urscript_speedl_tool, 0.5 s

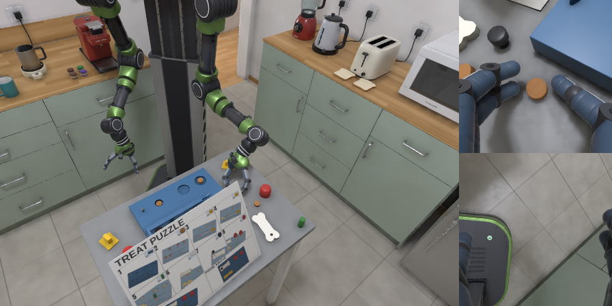R -487 1105 964, -27 92 -28, -95 -29 -6, 126, tips 0 -75 146, 12 74 147, -12 74 147. L 64 949 732, -9 64 -76, -91 25 32, 31, tips 0 25 145, 12 -24 147, -12 -24 147. Base. Camera 1826, 3 71 70, 100 -4 0

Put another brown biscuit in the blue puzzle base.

speedl(in_tool([0.000, 0.000, 0.000, 0.00, 0.00, 0.00]), a=5) # right
rq_move(0) # right
set_thumb([0.000, 0.000, 0.000]) # right
set_index([0.000, 0.000, 0.000]) # right
set_middle([0.000, 0.000, 0.000]) # right
speedl(in_tool([-0.008, 0.002, 0.007, 0.00, 0.00, 0.00]), a=5) # left
rq_move(225) # left
set_thumb([0.000, -0.016, 0.000]) # left
set_index([0.000, 0.018, 0.000]) # left
set_middle([0.000, 0.019, 0.000]) # left
set_base([0.000, 0.000, 0.000])
